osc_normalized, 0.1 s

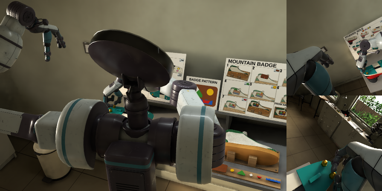R 664 375 216, 0 0 -100, -31 95 0, 0, tips 15 46 133, 34 68 136, 9 54 88. L 454 522 681, 0 0 -100, -100 0 0, 119, tips 21 14 152, 30 -130 154, 6 -130 154. Base. Camera -634 -244 1216, 79 26 -56, 24 -97 -10

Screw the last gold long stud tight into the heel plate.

[0.000, 0.000, 0.000, 0.000, 0.000, 0.000, 1.00, 0.004, 0.003, -0.007, -0.011, 0.001, 0.000, 0.000, 0.000, 0.000, 0.000, 0.000, 0.000, 0.000, 0.000, 0.000, -1.00, 0.000, 0.000, 0.000, 0.000, 0.000, 0.000, 0.000, 0.000, 0.000, 0.000, 0.000, 0.000]
